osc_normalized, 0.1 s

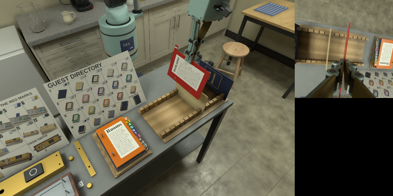R 891 -89 1173, 0 -23 -97, 0 -97 23, 2. Base. Camera 1310 -580 1618, -56 36 -74, 57 82 -4

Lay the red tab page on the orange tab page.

[-0.001, -0.117, -0.010, -0.059, 0.001, -0.001, 1.00, 0.000, 0.000, 0.000]
